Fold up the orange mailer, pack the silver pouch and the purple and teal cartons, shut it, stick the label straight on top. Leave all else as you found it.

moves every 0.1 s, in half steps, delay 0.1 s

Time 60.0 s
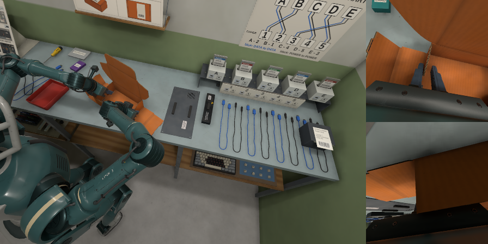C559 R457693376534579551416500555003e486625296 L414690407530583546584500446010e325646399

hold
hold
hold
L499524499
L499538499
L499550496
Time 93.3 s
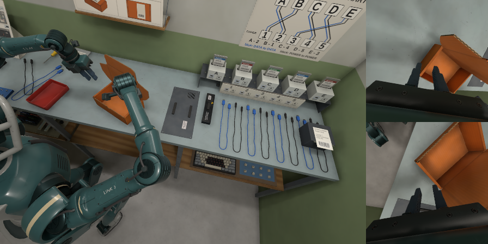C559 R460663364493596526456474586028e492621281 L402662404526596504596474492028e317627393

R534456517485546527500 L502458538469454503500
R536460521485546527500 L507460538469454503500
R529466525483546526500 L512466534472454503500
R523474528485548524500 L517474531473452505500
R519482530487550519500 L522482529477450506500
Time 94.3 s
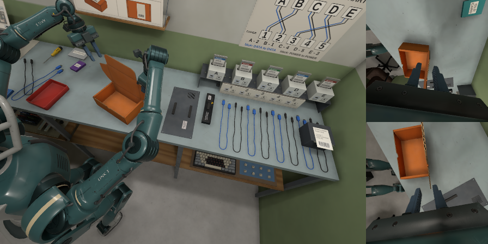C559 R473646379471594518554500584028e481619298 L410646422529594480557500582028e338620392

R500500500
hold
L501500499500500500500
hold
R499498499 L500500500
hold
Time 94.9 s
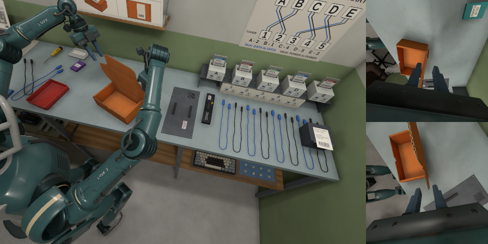C559 R474646379471594519555501583028e481619298 L411646422529594481556500583028e338620392

R499498499
hold
hold
R496524507 L510522496500498500500
R490546513500502500500 L521546490e494510506
R487556516 L523556488500498500500e494512506
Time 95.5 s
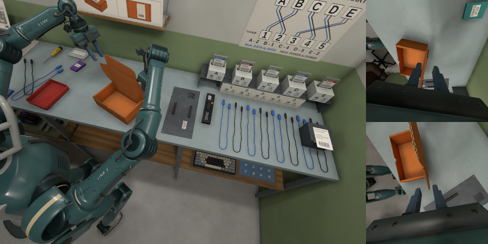C559 R473649380471594519555501583028e482620298 L412649421529594481555500583028e338621393

R486550511e507512499 L517550491
R492530506 L508530494
hold
hold
hold
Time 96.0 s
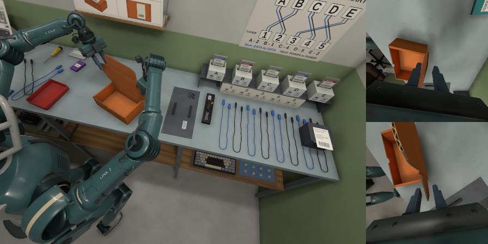C559 R470658382471594519556501583028e483622298 L415658420529594481554500584028e337623394

hold
hold
hold
L499498501
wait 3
R499500501500500500472 L499500499500500500472
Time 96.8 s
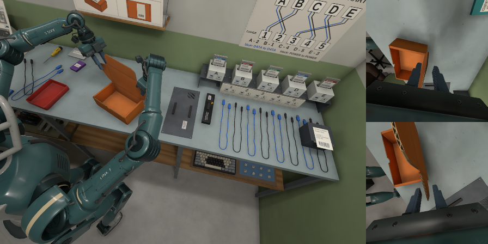C559 R470658382471594519556501583028e483622298 L415657420529594481554500584028e337623394

hold
L500500500
hold
hold
hold
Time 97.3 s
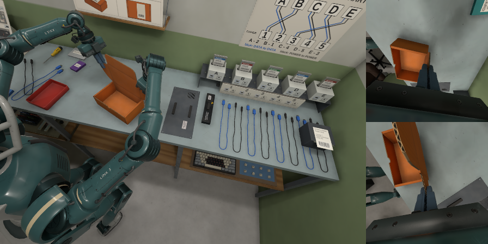C559 R470658382471594519556500583002e483622298 L415657420529594481554500584002e337623394

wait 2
R499500496500510500500 L499500496500486500500
R496500493500526500500 L496500490500464500500
R491500489500540500500 L493500485501446499500
R489500489499548501500 L494500480503436500500
R487500490499550501500 L497500480500432500500
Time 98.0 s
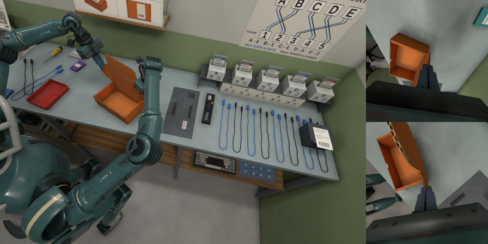C559 R469658380476594526573500569002e486619291 L414657417534594491527500596002e328621392

R487500493497550500500 L500500480500432500500
R486500494497550500500 L503500480501432501500e486466480
R484500493497550500500 L505500480501430501500e500460477
R483500495497550500500 L508500480501432501500
R483500497499550501500e476466496 L510500482503432500500
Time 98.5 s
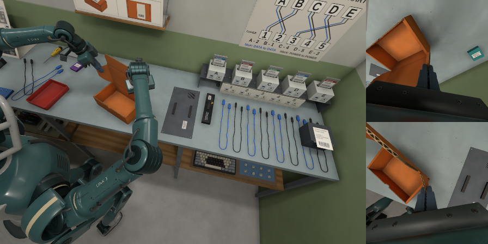C559 R465658378491594534596500527002e484612286 L414657411532594512462501593002e325613388

R484500499499548501500 L514500483503432500500
R484498499496544501500 L515500484503432500500
R486498500496538501500 L515500487501434501500
R487500502499534501500 L517500489503438500500e551464471
R489500503499532501500 L518500493503442500500e552468473
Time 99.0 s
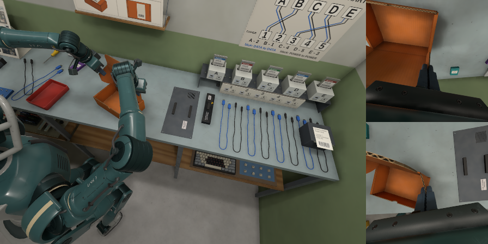C559 R462658378505594534599500485002e477604286 L418657407518594528414501552002e336603381

R489498503499532501500 L517500494503448500500e552478475
R486498506497538503500 L511500497503470500500
R485498507497548503500 L500500500503504500500
R482498510497556503500 L492500506503534500500
R480500512499558501500 L486502509503552500500
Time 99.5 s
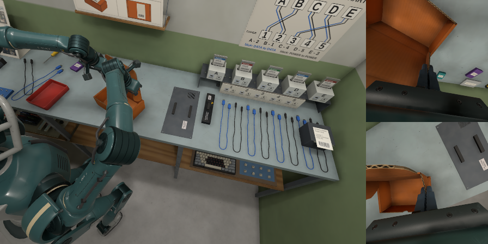C559 R459658379518594530586500448002e468599291 L420657406511594531405501531002e339602379

R483500511499554501500 L486502509501558501500
R487500510499548501500 L485500510500560500500
R494500506499520501500 L487500513500558500500
R503500497500480503500e515498487 L489500514501556501500
R511500489500452503500 L493500510501548501500
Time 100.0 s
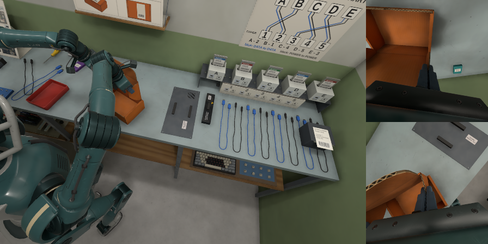C559 R456658381527594522563500423002e461598296 L416657409527594522435501576002e327610386

R515500487500440503500 L494502509501536501500
R515500490500436503500 L496502507501526501500
R518500493500434500500 L499502504501516501500
R520500494501434501500 L499502501501510501500
R521500496501432501500 L499502501501508501500
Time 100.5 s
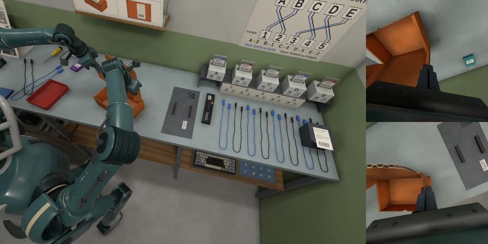C559 R460658378510594533596500471002e477604287 L414657411532594514458501591002e325613388

R517500497500448500500 L500502503501506501500
R508500500500476500500
hold
hold
R500500500500500500528 L500500500501500501528
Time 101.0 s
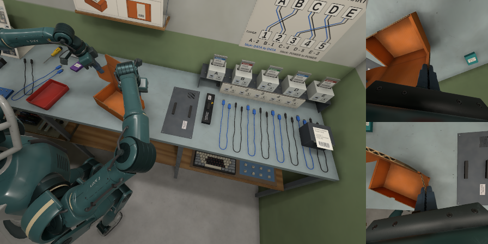C559 R463658378499594534600500502002e481608286 L414657411532594513461501592002e325614388

hold
hold
hold
R500500500
hold
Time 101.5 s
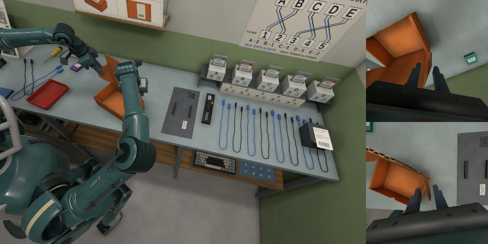C559 R463658378499594534600500502030e481608286 L414657411532594513461500592030e325614388

R500492497 L497492500500502500500
R501454484500496500500 L483454497500504500500e489484489
R504420470500492500500 L465422496e477476480
R501440476 L445442513500490500500
R501480493 L427484543499474501500
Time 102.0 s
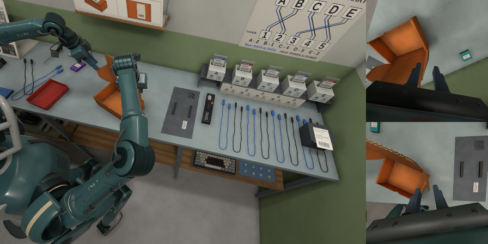C559 R464646373498594535600500505030e481605282 L407645412532594514460500592030e320611385

R500502503499500501500 L412510573497466503500
L402512589500464503500
R500500500 L402514589500466503500e453520496
L406520584500466503500e460520495
L414530576501468501500e463526498
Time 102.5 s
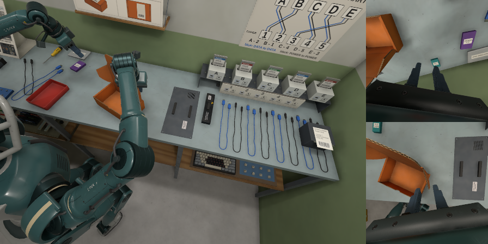C559 R464646373498594534600501505030e481605282 L381650434524595521433501574030e307617385

L417542570501470499500e463532500
L421554566501472499500e463540503
L424568563503472500500e468550507
L428578562503470500500
L434578556503472500500
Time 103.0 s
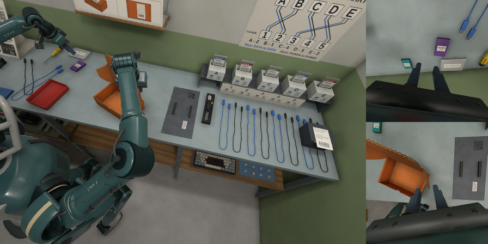C559 R464646373498594534600501505030e481605282 L360666452518594528415501552030e297629386

L458550534501484499500
hold
hold
hold
L500500500
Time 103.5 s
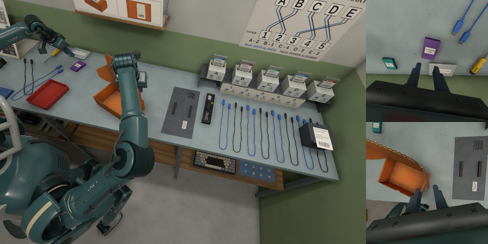C559 R464646373498594534600501505030e481605282 L354673456517594530411501546030e295632386

hold
L501514501500500500540
L501540507500500500540e499524507
L500556508500500500540e499524507
L499554507500500500534e499518504
L501544504
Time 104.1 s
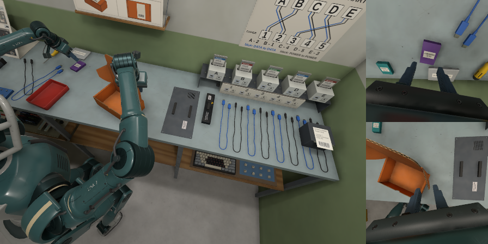C559 R464646373498594534600501505030e481605282 L354682458516594530411501546059e295636387

L501542504
L500536503
L501532501
L501528501
L501524501
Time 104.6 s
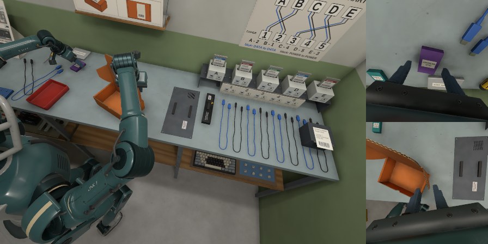C559 R464646373498594534600501505030e481605282 L355692458516594530411500546075e295639388

L500516500
hold
L500502500
hold
hold
L499498499500500500460
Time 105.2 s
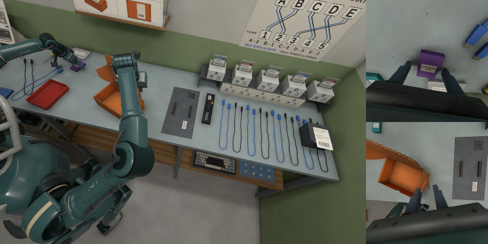C559 R464646373498594534600501505030e481605282 L355695459516594530411501546075e295639388

L497496500501498501460
L497496500501498501460
L500500500500500500460
L500500500500500500460
L500500500500500500490
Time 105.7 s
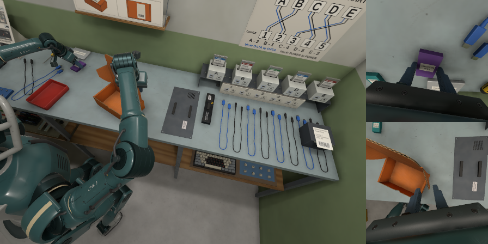C559 R464646373498594534600501505030e481605282 L354694458515594531411500545048e295639388

L500500500500500500490
L500500500500500500490
L500500500500500500490
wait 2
R500502452500504500500e512488450 L500454500
R502506407501506499500 L499404499
R508508407503510500500 L494376489
R519518438501514501500 L491384483
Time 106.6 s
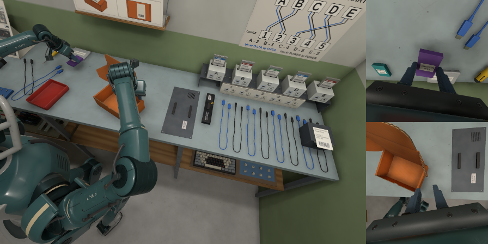C559 R464647359500593536600500500030e485604268 L354677457516594531411500545048e295635387

R551532463501520501500 L496424476
R575538475503522500500 L502466460e486488486
R554526488501516499500 L513490429499502501500
R517508497 L524500404500504500500
L533504387500504500500
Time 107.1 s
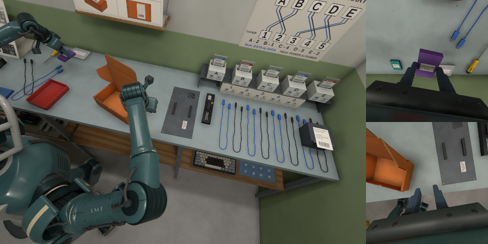C559 R476654353505593537599500486030e489608259 L356666442516594531412500547048e289634383

L541504381499504499500
L548504388497504500500
L554506402497504500500e511480503
L561506420500504500500e526466508
L566504436500504500500e540462514
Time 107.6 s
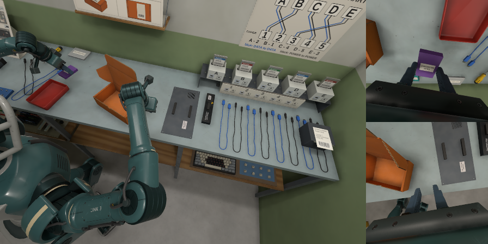C559 R476653353505593537599500486030e489608259 L368667415517594530413500550048e288633381

L573504443499504499500e551458516
L583504447499504499500e565452519
L591504450499504499500e579450519
L600504452e594452516
L607502459499504499500e605456513
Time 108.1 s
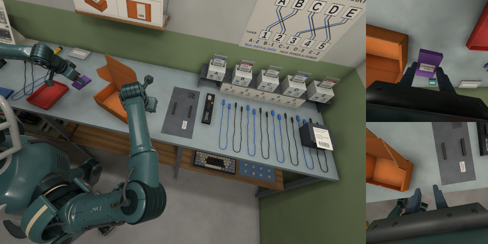C559 R476654353505593537599500486030e489608260 L393668399517594529415499552048e310618387

L616502465e613462507
L621504473501504499500
L617502480
R500500500 L572500489
L524500498
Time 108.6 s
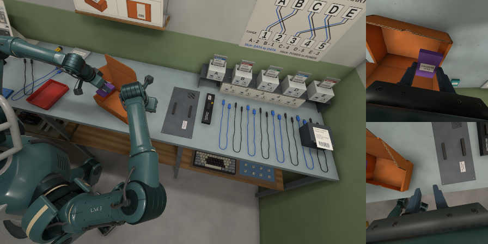C559 R476654353505593537599500486030e489608259 L421668393518594529416499554048e336611387

hold
hold
hold
hold
L501528507
